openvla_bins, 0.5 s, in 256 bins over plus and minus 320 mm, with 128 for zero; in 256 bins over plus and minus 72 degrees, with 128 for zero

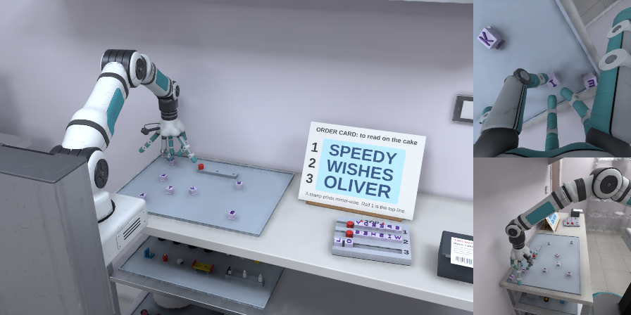R -241 -11 1849, 2 90 44, 41 -41 82, 32, tips 0 -24 147, 112 -37 130, 14 19 146, -14 20 147, -113 -37 129. Base. Camera 860, -2 -89 -45

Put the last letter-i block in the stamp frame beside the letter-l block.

128 135 133 128 131 129 33 128 130 127 128 128 128 127 127 128 129 126 127 129 129 129 128 128 128
